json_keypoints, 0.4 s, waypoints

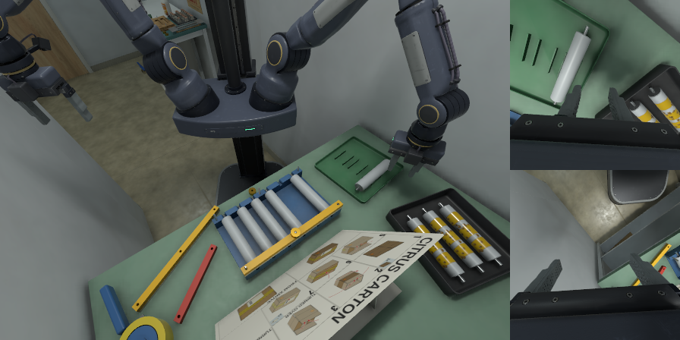R 341 -391 1130, 0 0 -100, 0 100 0, 110. L 386 509 898, -5 3 -100, 50 87 1, 44. Base. Camera 810 136 1454, -63 -8 -78, -1 100 -9
{"right": {"points": [341.5, -390.8, 1249.6, 341.3, -455.7, 1129.6, 341.3, -325.7, 1129.6]}, "left": {"points": [391.5, 504.7, 1018.2, 401.9, 536.2, 898.5, 370.1, 481.1, 898.2]}, "base": [0.0, 0.0, 0.000]}

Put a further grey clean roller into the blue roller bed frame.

{"right": {"points": [341.6, -390.7, 1249.5, 341.5, -455.6, 1129.5, 341.5, -325.6, 1129.6]}, "left": {"points": [339.2, 483.6, 998.8, 348.5, 522.0, 881.1, 299.6, 481.2, 881.2]}}
